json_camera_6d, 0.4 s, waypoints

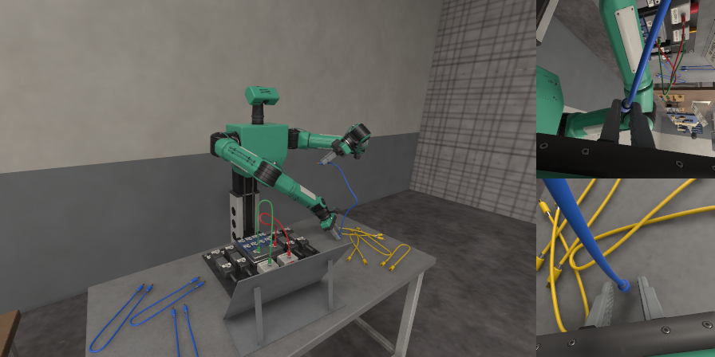R 379 305 1346, 58 80 13, -45 45 -78, 32. L 263 -81 1181, -78 61 13, 6 28 -96, 13. Base. Camera 706, 1 -96 -29
{"right": {"position": [0.379, 0.305, 1.346], "rotation": [0.678, -0.397, -0.618, -0.445, 0.447, -0.776], "gripper": 0.032}, "left": {"position": [0.263, -0.081, 1.181], "rotation": [0.622, 0.739, 0.259, 0.061, 0.284, -0.957], "gripper": 0.013}, "base": [0.000, 0.000, 0.000]}

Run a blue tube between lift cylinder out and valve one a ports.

{"right": {"position": [0.379, 0.305, 1.346], "rotation": [0.678, -0.398, -0.618, -0.444, 0.448, -0.776], "gripper": 0.000}, "left": {"position": [0.263, -0.081, 1.181], "rotation": [0.623, 0.738, 0.259, 0.061, 0.285, -0.957], "gripper": 0.000}, "base": [0.000, 0.000, 0.000]}
